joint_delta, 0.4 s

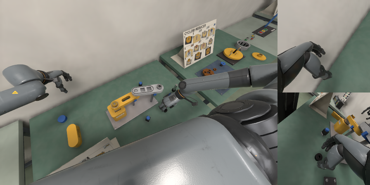R joints 27 95 -74 121 122 -29 -88, 307 -308 50, 0 0 -100, 7 100 0, 47, tips 17 15 123, 26 79 125, 6 79 124, -13 40 67. L joints 59 85 -79 120 49 -42 59, 581 256 244, 0 0 -100, -98 18 0, 69, tips 17 -4 124, 27 -89 125, 6 -89 125, -13 -41 67. Torso joints 753. Base. Camera 115 -23 713, 49 -18 -85, -34 -94 0

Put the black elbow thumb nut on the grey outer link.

R321486699507440462543501t500500500i500501500m500500500r500500500 L499502507503506496495500t500500501i500500500m500501500r500500500 T497 B500500500
